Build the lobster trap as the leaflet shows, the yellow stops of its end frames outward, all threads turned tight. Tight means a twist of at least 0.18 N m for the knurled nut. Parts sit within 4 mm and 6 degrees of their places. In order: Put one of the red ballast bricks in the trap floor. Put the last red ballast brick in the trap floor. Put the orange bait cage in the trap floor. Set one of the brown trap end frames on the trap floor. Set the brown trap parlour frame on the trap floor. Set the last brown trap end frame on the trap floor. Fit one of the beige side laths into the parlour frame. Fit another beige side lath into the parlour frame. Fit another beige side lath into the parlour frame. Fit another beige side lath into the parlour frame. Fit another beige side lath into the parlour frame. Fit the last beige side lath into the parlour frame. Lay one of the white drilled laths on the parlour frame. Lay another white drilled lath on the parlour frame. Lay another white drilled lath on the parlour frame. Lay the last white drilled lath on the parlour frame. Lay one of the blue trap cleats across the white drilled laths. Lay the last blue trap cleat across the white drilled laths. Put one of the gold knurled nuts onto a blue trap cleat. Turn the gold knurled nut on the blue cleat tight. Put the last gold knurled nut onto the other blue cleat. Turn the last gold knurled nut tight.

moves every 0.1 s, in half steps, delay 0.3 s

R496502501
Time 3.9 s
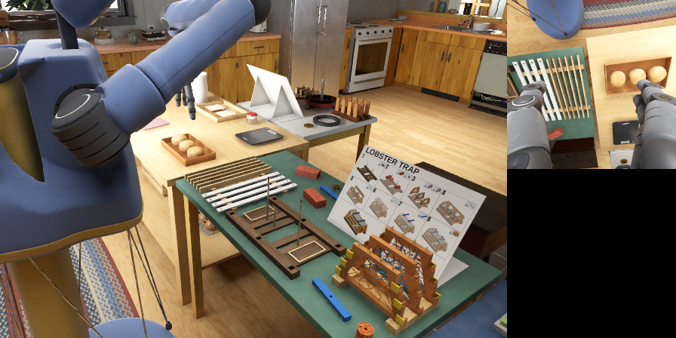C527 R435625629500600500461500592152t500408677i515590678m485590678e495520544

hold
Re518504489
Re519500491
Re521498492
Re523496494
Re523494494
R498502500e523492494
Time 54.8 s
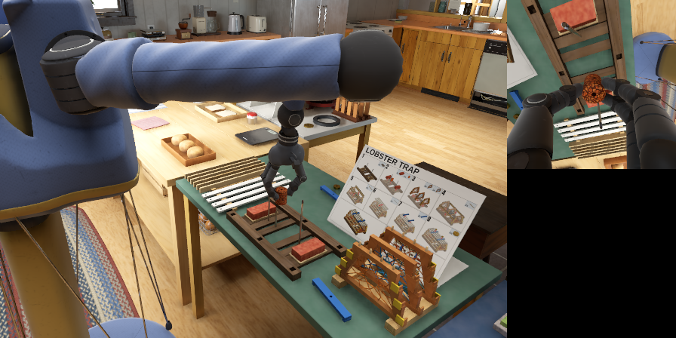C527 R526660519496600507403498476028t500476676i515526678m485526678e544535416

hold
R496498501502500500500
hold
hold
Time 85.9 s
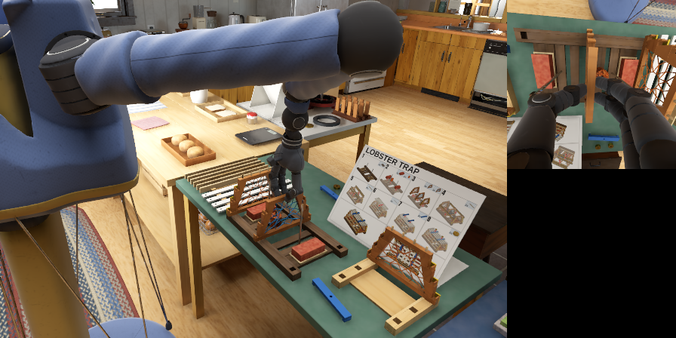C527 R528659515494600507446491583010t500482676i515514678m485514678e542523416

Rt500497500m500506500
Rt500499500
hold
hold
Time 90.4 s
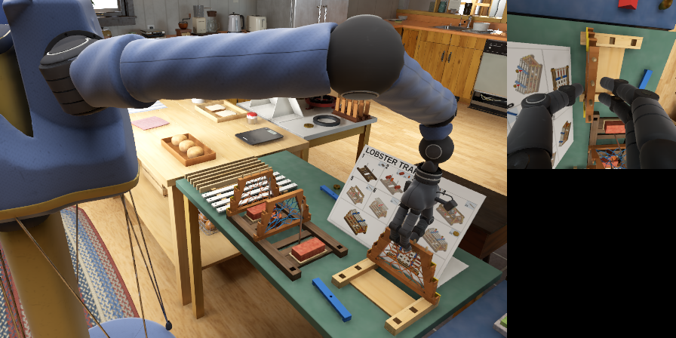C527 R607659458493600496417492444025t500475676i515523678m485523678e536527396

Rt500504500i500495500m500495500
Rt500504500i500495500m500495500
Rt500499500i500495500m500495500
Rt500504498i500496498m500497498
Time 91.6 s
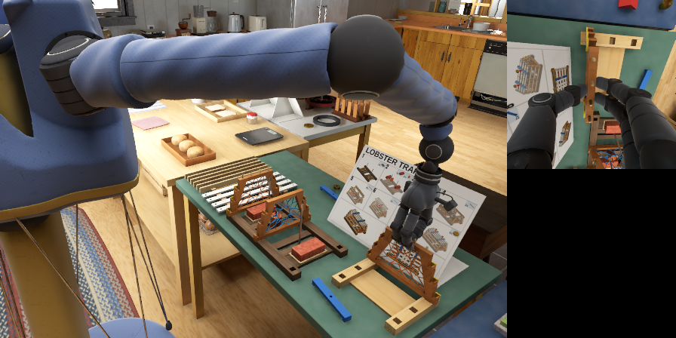C527 R607659458493600496417492444008t500483676i515514677m485514677e536527396

R492462503500502500500
R479454510500512498500
R460458515500524500500
R443470522500542500500
R432482528500558500500
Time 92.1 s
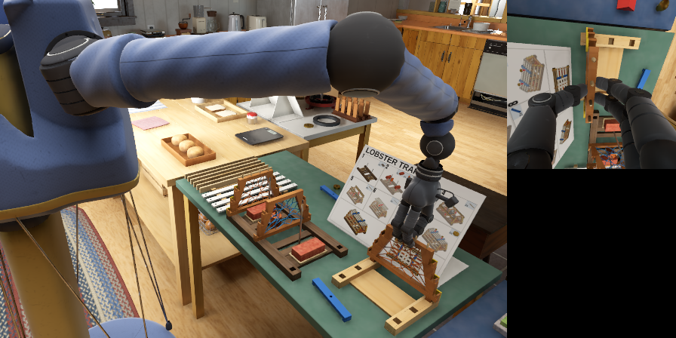C527 R607655458493600496417492445008t500483676i515514677m485514677e535525395

R426492529498566502500e494524479
R428494529500568502500e495522481
R426494531500568502500e495524481
R426496529500568500500e492526475
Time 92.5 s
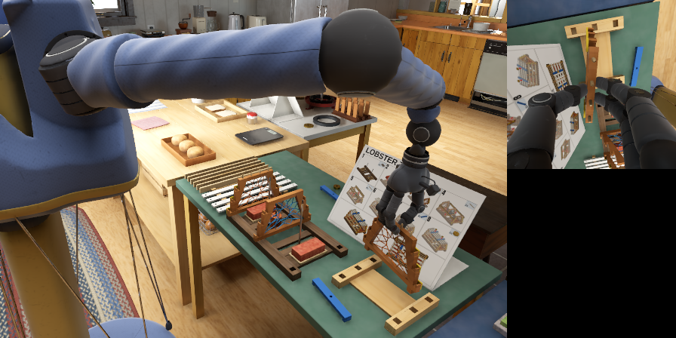C527 R596649462493600498405493471008t500483676i515514677m485514677e532524389

R426496529500568500500e492528477
R426496529500568502500e492526477
R426500529500568502500e495530483
R426508529500568502500e495528483
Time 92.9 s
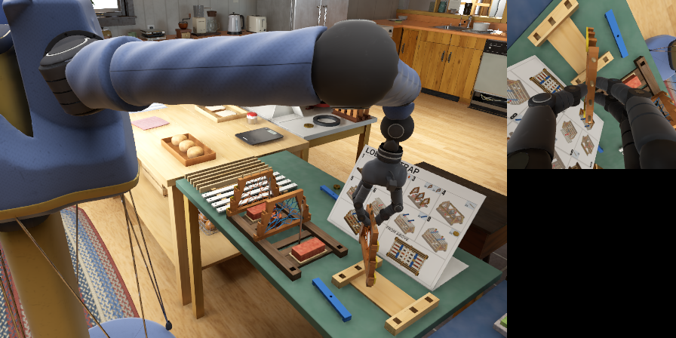C527 R582648468493600501402493520008t500483676i515514677m485514677e529527382

R426510529500566502500e495526485
R426510529502558502500e496526491
R432512528500536502500
R443516522
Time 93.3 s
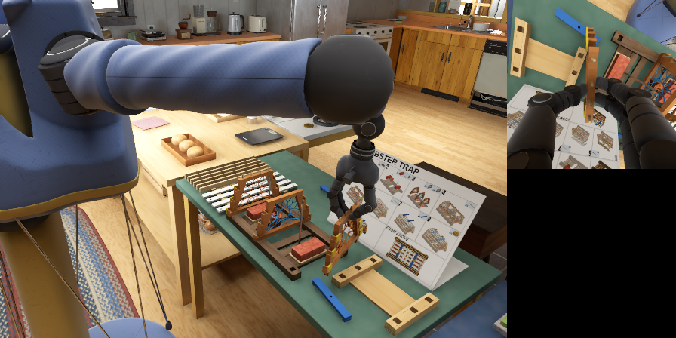C527 R568648474494600504420493560008t500483676i515514677m485514677e527531377

R466510514
hold
hold
hold
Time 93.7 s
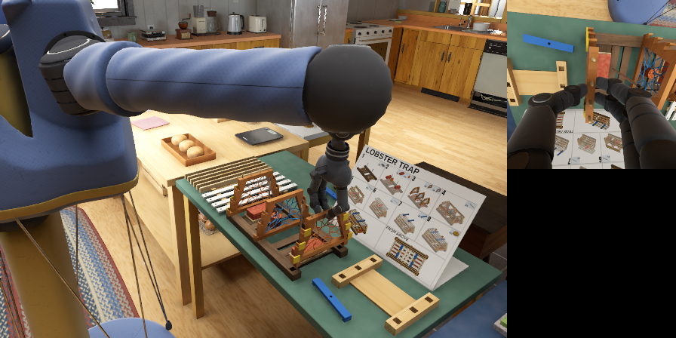C527 R553652480495600506445493583008t500483676i515514677m485514677e527533377

hold
R496498503
hold
hold
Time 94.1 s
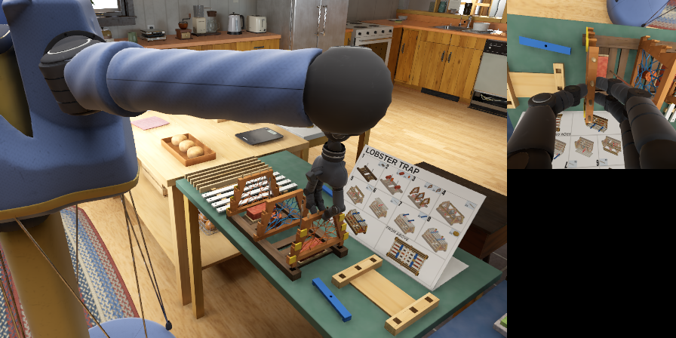C527 R552652480495600506445492583008t500483676i515514677m485514677e527534377

R496504503
R496510501
R498510500
R498506502
R496504503
R496504503
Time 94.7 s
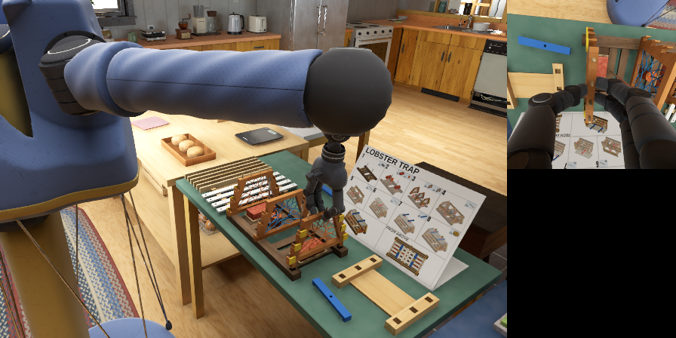C527 R552653480495600506445492583008t500483676i515514677m485514677e527534377

R496504501
R498504500
hold
R496500503
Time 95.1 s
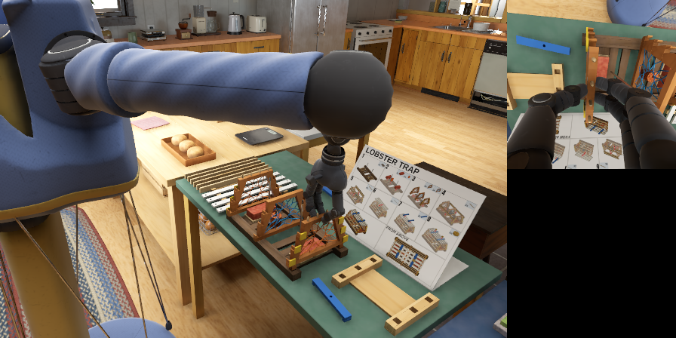C527 R552655480495600506445492583008t500483676i515514677m485514677e527535377

hold
hold
hold
R496506501502500498500
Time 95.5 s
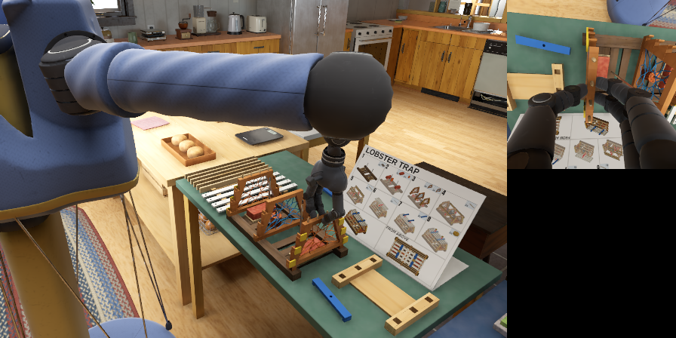C527 R552656480495600506445492583008t500483676i515514677m485513677e527536377

R496514501
R494516499
R494514501
R496508503
R496502503t500517493i500487495m500487495
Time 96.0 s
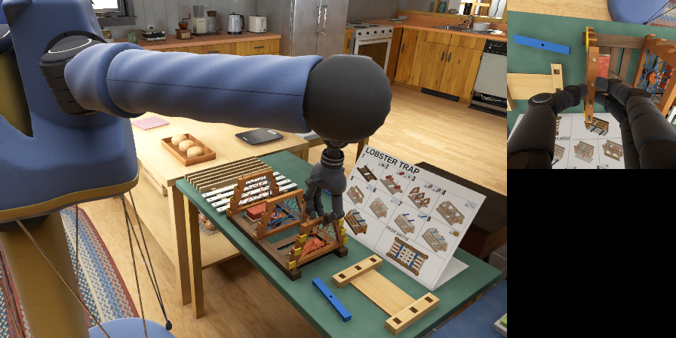C527 R552657480496600507445492583008t500483676i515514677m485513677e527537377

Rt500506498i500495499m500495499
Rt500499500i500501500m500501500
Rt500498500i500502500m500502500
Rt500497500i500503500m500503500
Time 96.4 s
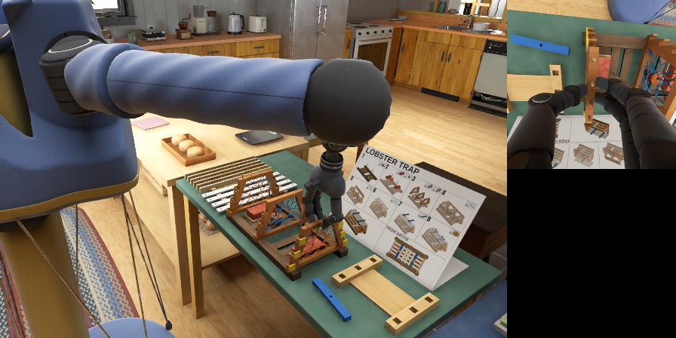C527 R551659480496600507445492583008t500483676i515514678m485514677e527538377

Rt500496500i500504500m500504500
Rt500494500i500507500m500507500
Rt500496500
hold
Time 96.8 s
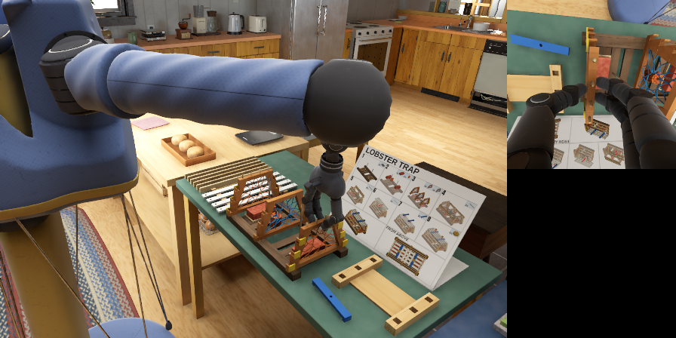C527 R551660480496600507445492583014t500480676i515517678m485517678e527538377

hold
hold
hold
R496474503t500504500i500495500m500495500e494490491
R496448503
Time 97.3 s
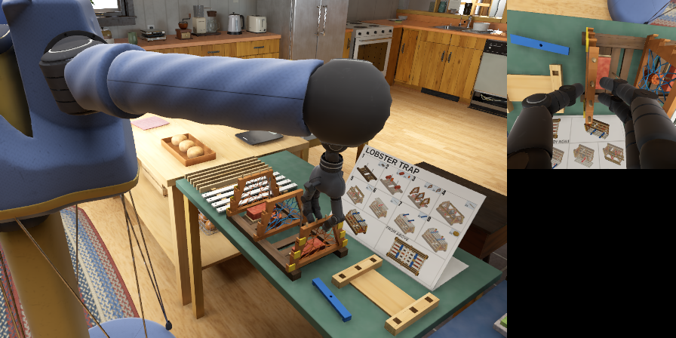C527 R551660480496600507445492583025t500475676i515523678m485523678e527538377

R496432503i500495500
R494430509t500504500i500495500m500496500
R484432535i500497500
R471436568t500501500i500499500m500501500e524474542
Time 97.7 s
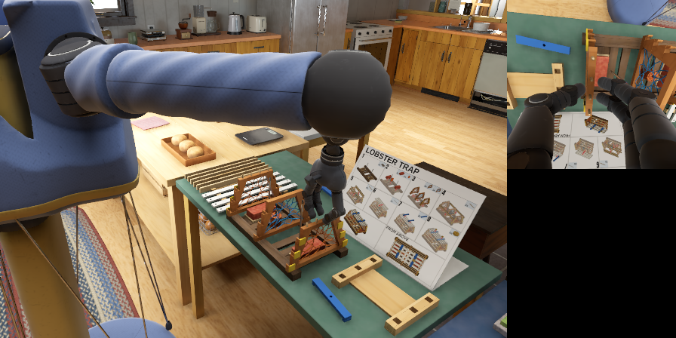C527 R551653480496600507445492583018t500479676i515519678m485519678e526535376

R460448596t500503499i500496499m500497499e537472569
R453462610t500502500i500499500m500499500e539470584
R448484617500500500500t500503499i500497499m500497499e538460599
R448494619t500507498i500494498m500494498e537468603
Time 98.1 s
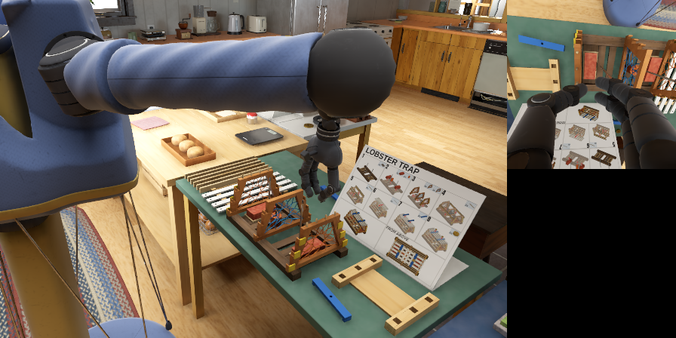C527 R548639489496600507445492583012t500481676i515516678m485517678e528528380

R448500619t500500501i500499500m500499500e535486605
R448504617t500502499i500498499m500498499e533504604
R448504619504500501500t500496502i500504502m500503502e528514599
R448502619507500503500i500504501e522518591
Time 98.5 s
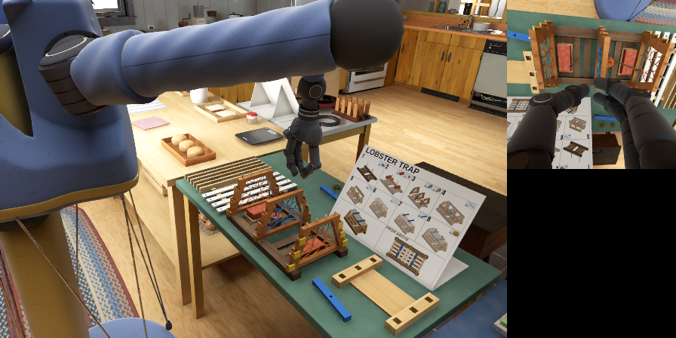C527 R538635514496600506445493583002t500487675i515511677m485512676e537518403

R450504617507500503500
R450504619507500505500m500501500
R448504619e514528589
R448506617507500503500e508524588
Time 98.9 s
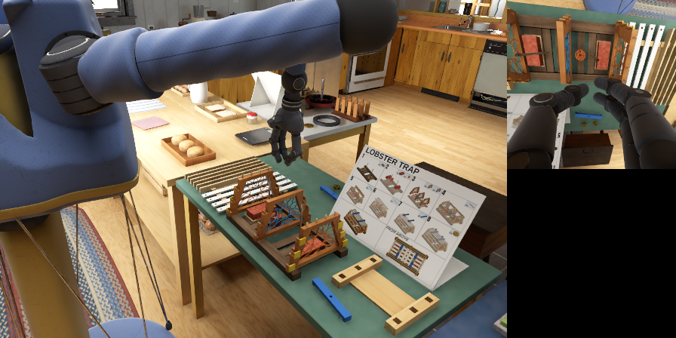C527 R527637539495600508445490583008t500484676i515514678m485515678e543517429

R451522614507500503500e507532582
R454542606507500503500e506548578
R456564597507500503500e505566574
R461578590507500503500e502576571
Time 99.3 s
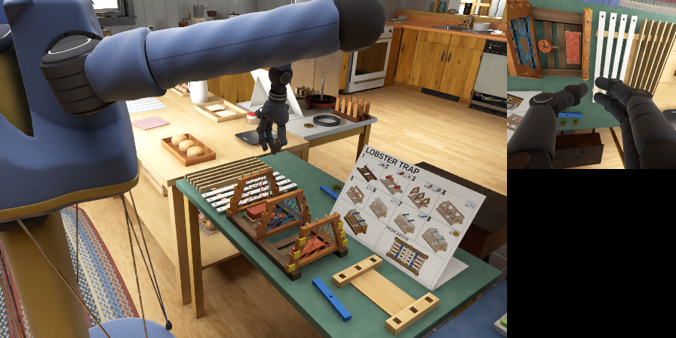C527 R518638561493599511445487582009t500483677i515515678m485515678e546520452

R463584588505500503500
R462586586505500503500
R462588586506500501500
R462588584e487580565
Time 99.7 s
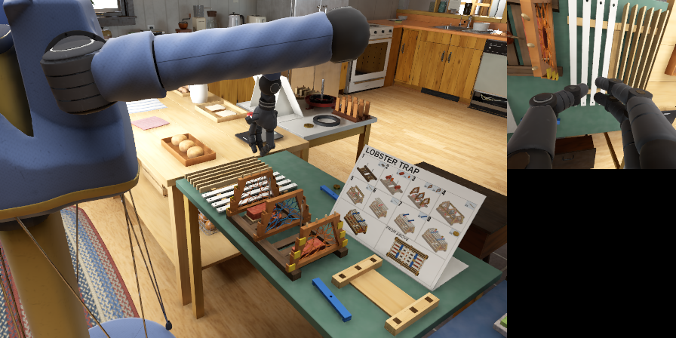C527 R509652584490598514445482582009t500483677i515515678m485515678e545530474

R463584580504500499500e483570566
R468580573
R482568548e488576526
R491558520
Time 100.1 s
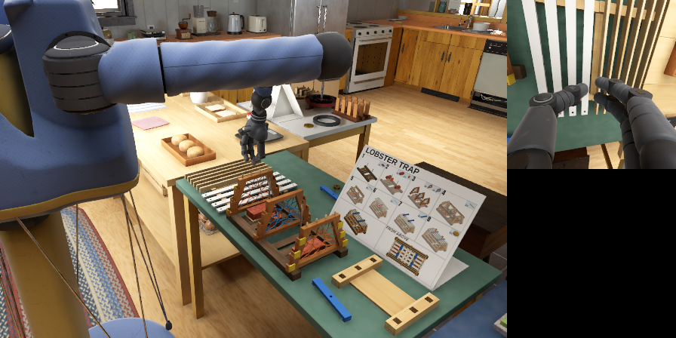C527 R501670603488598516445480581010t500483677i515515678m485515678e543545492

R498532502
R498512498
hold
hold
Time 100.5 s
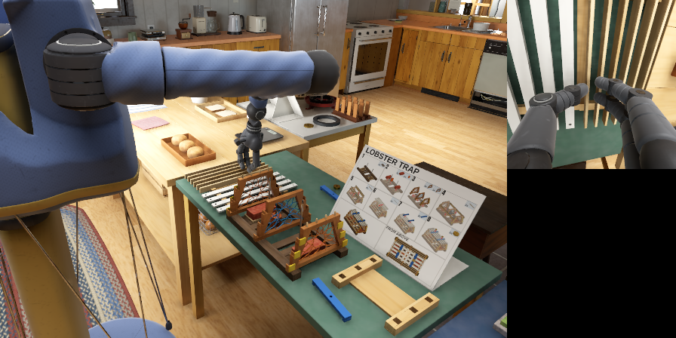C527 R497683612488598517445479581010t500483677i515515678m485515678e539558503

hold
hold
hold
R500502498
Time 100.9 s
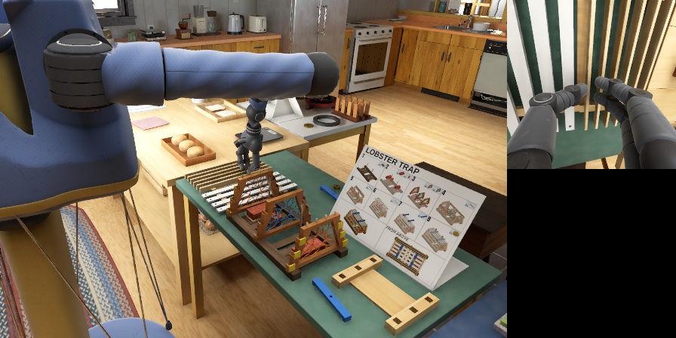C527 R497684612488598518445479581010t500483677i515515678m485515678e539559503

hold
hold
hold
R500516500
R502530500
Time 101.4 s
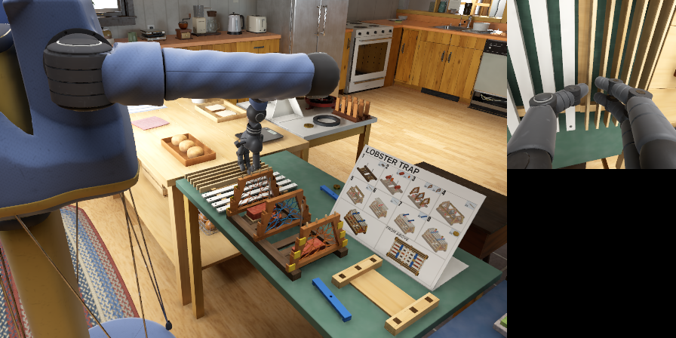C527 R498684611488598518445479581010t500483677i515515678m485515678e539559503

R502532500
R500522500
R498512500
hold
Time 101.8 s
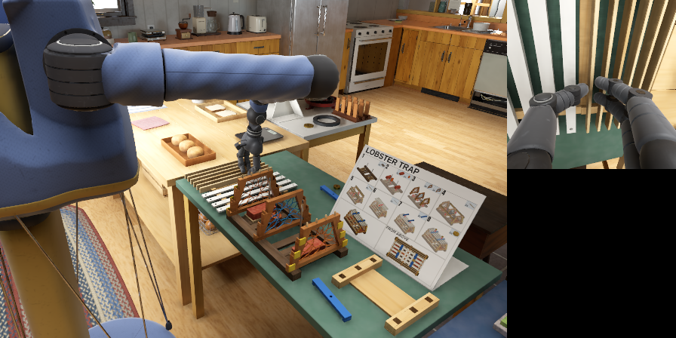C527 R498687611488598518445479581010t500483677i515515678m485515678e539561503

hold
Rt500504500i500496500m500496500
Rt500505500m500495500
Rt500505500i500495500m500495500
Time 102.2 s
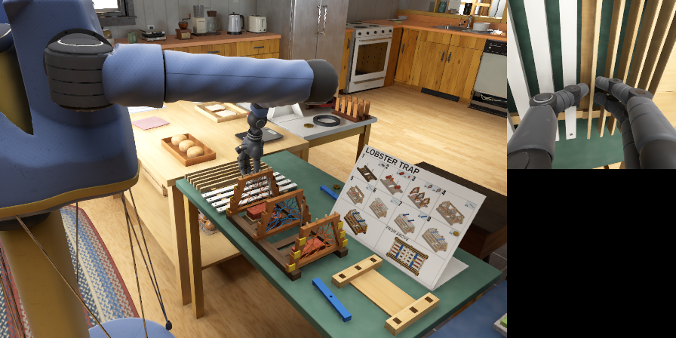C527 R499690611488598518445479581009t500483677i515515678m485515678e538564503

Rt500504498i500497499m500497499
Rt500513494i500490496m500490496
Rt500521489i500484492m500484492
Rt500523487i500482491m500481491
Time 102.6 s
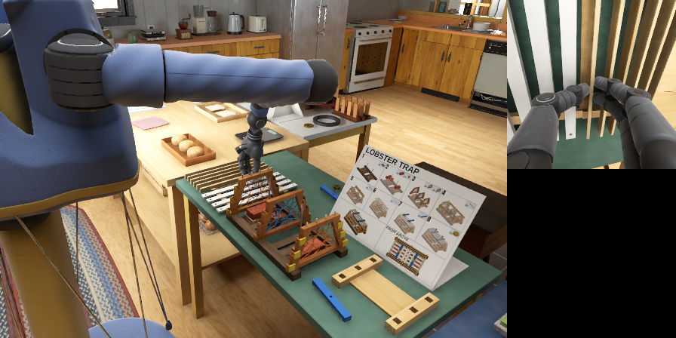C527 R499690611488598518445479581004t500486677i515513678m485513679e538564503

Rt500523488i500481491m500481491
hold
hold
R500484498
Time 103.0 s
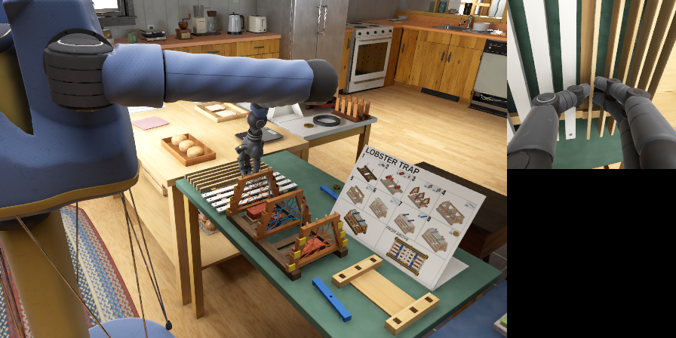C527 R499690611488598518445479581001t500488676i515512678m485512678e538564503

R501468494
R509448484498496500500e515464469
R515432473498488500500e518448462
R524412461498476498500e520432452
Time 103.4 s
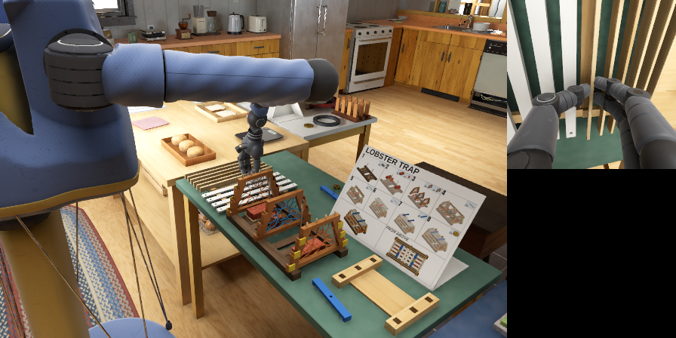C527 R499688611488598518445479581001t500488676i515512678m485512678e539563502

R530398454498466498500e518420444
R532392452496462499500e515410445
R532390450496460499500e509412448
R532386452496458499500e505410448
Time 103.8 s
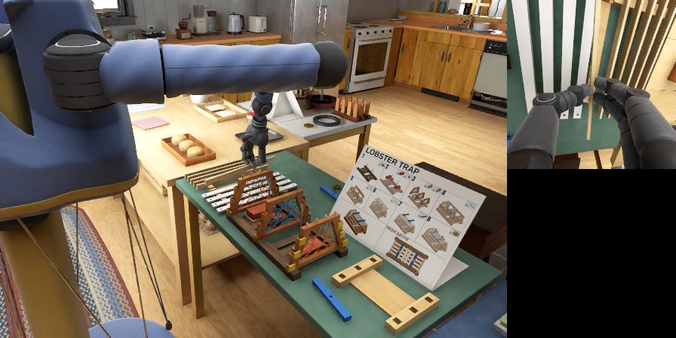C527 R503672604487598516436480574001t500488676i515512678m485512678e541551496

R534394449495458497500e501416449
R540420438495448497500e499424447
R549452424495440495500e497436450
R554478417495434495500
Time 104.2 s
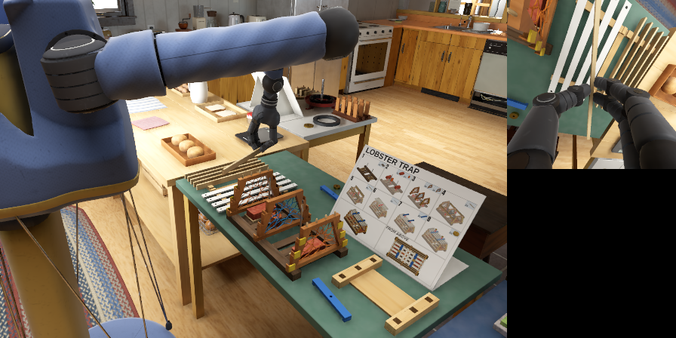C527 R511649593485598510417482552001t500488676i515512678m485512678e543531487

R554496415497432494500
R554514415497432494500
R554528413499434492500e503486451
R552542418499434492500e504492455
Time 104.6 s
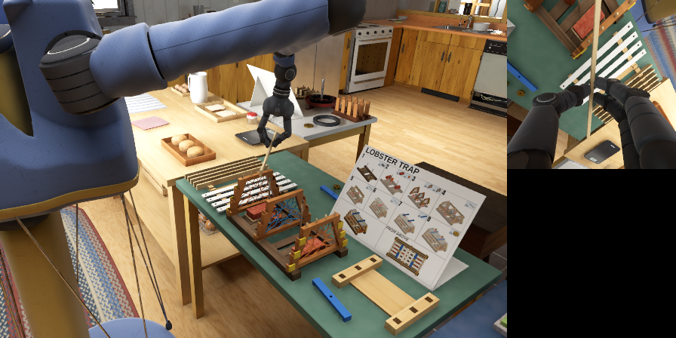C527 R521640576486599502402486512001t500488676i515512678m485512678e542515477

R549554420499438494500e508508454
R542574429499450494500e513532461
R539592436501466496500e518552462
R535598443502482498500e518564466
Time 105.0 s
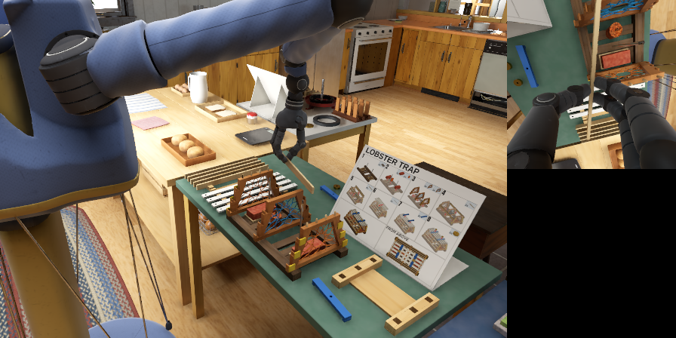C527 R532646560491600497405490470001t500488676i515512678m485512678e542510467

R530594450500494498500
R517576469
R504558487e514568485
R498530498e510550486
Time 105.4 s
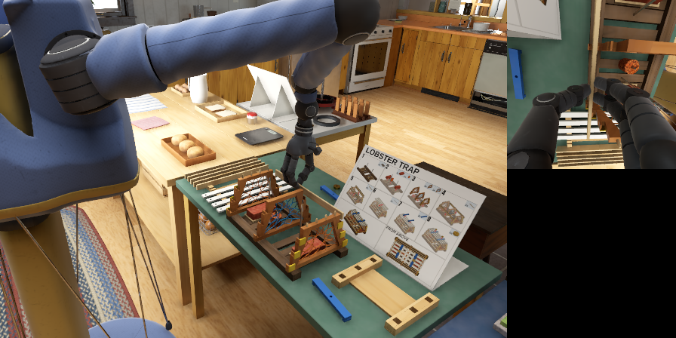C527 R542666544494600495417492445001t500488676i515512678m485512678e545517460

R496510501
hold
hold
hold
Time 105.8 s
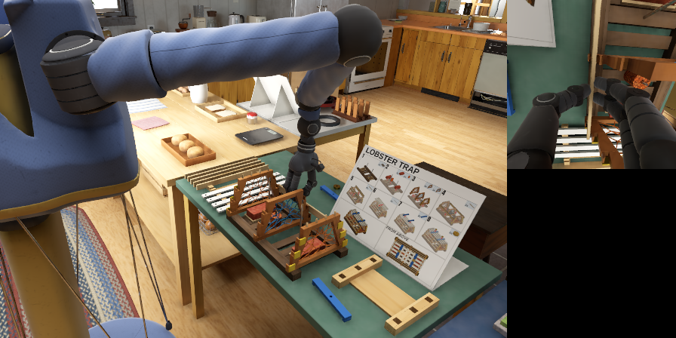C527 R544677541494600495417493445001t500488676i515512678m485512678e547527458

hold
hold
hold
R496498503
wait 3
R496506499
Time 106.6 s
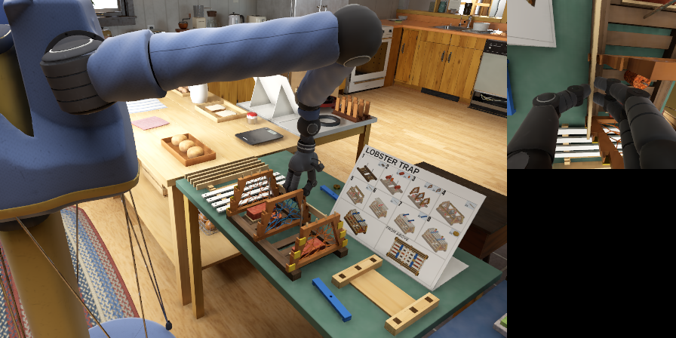C527 R544677541495600495417493445001t500488676i515512678m485512678e547527458

R495510497498498498500
R495512497t500522489i500481491m500480490
R496510501
R496510501
R496508501
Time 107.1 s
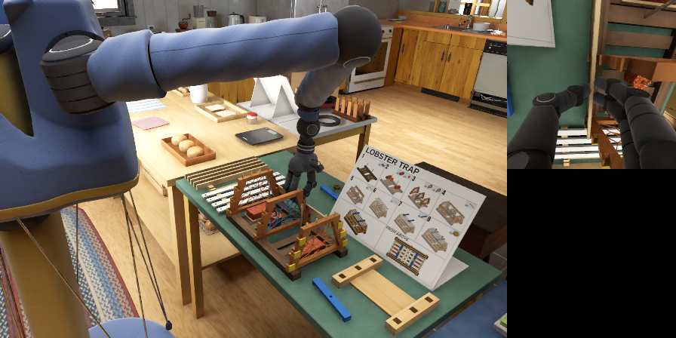C527 R544678541495600495417493445001t500488676i515512678m485512678e547528458

R494504503
R495502505
R494504503500500502500
R496506501503500504500
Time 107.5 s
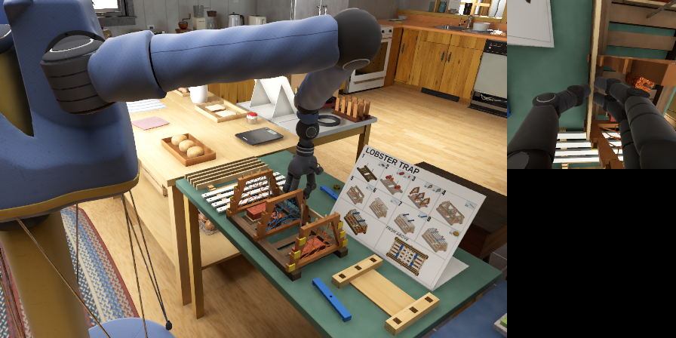C527 R544680541495600494417493444001t500488676i515512678m485511678e547530459

R498510500
R498514500
R498510500
hold
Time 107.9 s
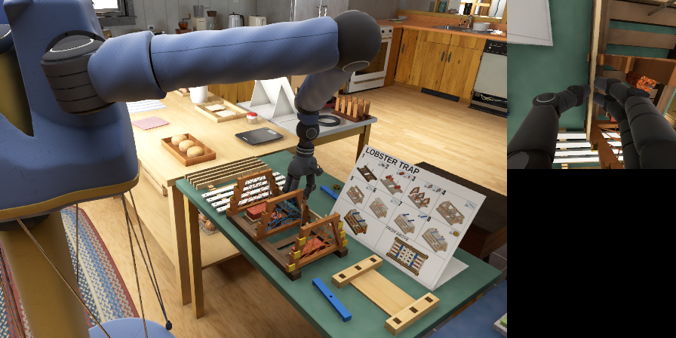C527 R543681541494600495417492444001t500488676i515512678m485511678e547531458

hold
hold
hold
Rt500511495i500490496m500490496
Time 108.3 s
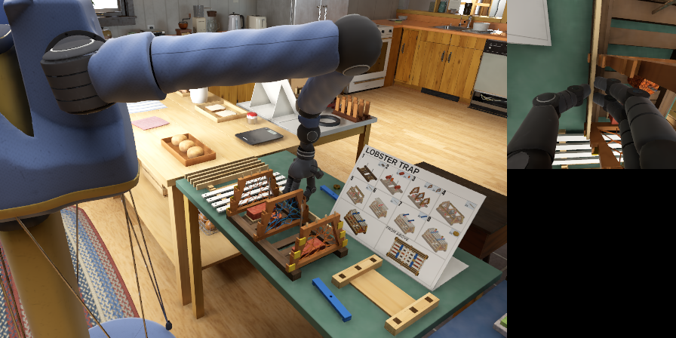C527 R544683541494600496417492444001t500488676i515512678m485511678e548532458

Rt500499500i500499500m500499500
Rt500499500i500501500m500501500
Rt500498500i500503500m500503500
Rt500497500i500504500m500504500
hold
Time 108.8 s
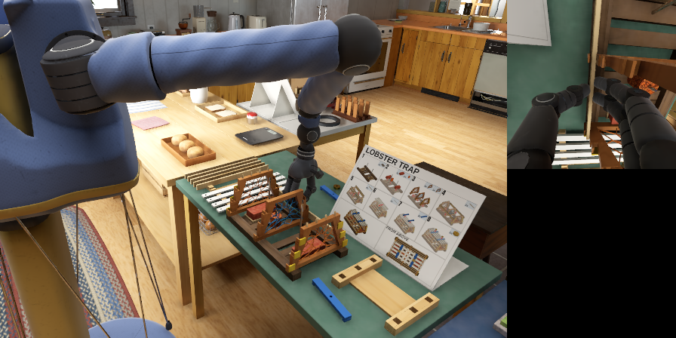C527 R544683541494600496417492444003t500486676i515512678m485512678e548532458

Rt500498500
Rt500498500m500501500
Rt500498500i500501500m500501500
hold
hold
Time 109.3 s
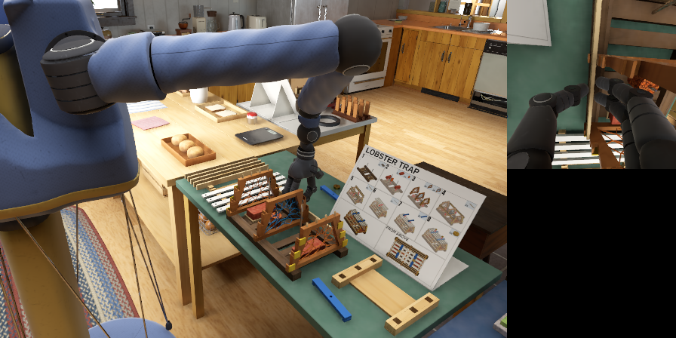C527 R544683541494600496417492444012t500482676i515517678m485516678e548532458

hold
R495476505t500501500i500498500m500498500
R490450512500502500500t500505498i500495498m500495498
R479426530500512500500t500502499i500498499m500498499e496468499
R468416546498524502500t500505498i500496498m500496498e494468511
R460406560498536502500t500499501i500501501m500501501e493470518
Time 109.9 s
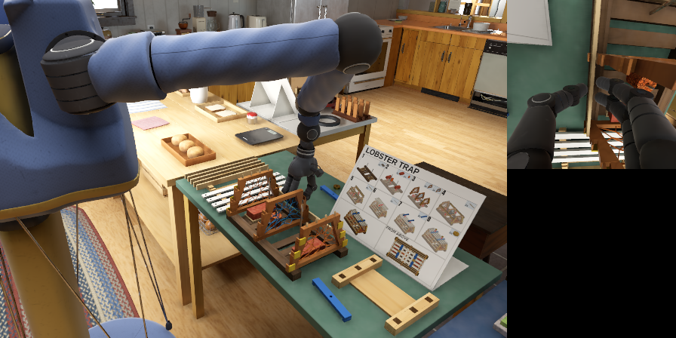C527 R543680542494600496417492444012t500482676i515516678m485516678e547531458

R457406567496544503500t500502500i500498500m500498500e494476521
R449414578497550505500t500506498i500495499m500495499e495486529
R442436585499558506500t500498501i500501501m500502501e498504533
R439476590499564506500i500503501e502536544
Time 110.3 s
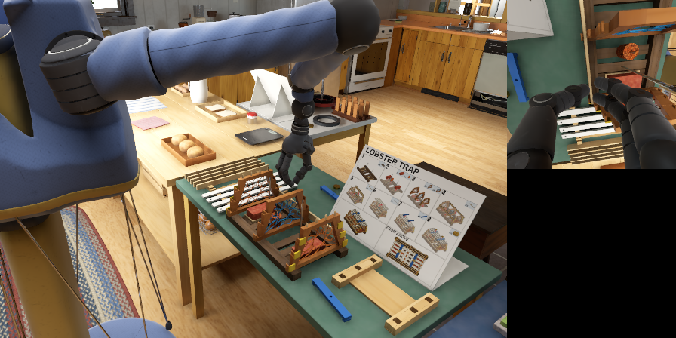C527 R538664550492600497409492458005t500486675i515513677m485513677e546522460

R438514594499564506500e506562548
R438546594501564508500e507582550
R439560592503564506500e506590544
R437564588505564505500e501596542
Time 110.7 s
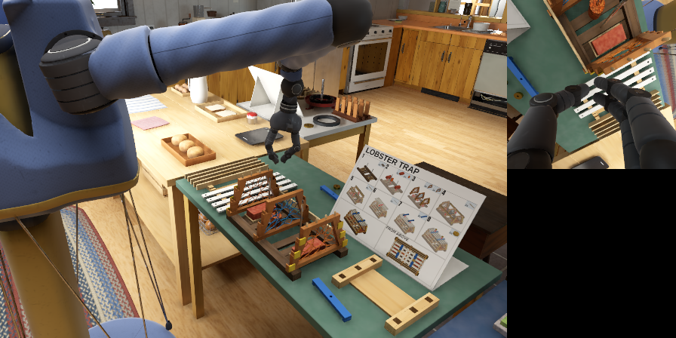C527 R525651570488599500401488504007t500484676i515514678m485514678e544520470

R437566588505564505500e499596541
R439564590505564503500
R437566590505562503500
R437566588505550503500
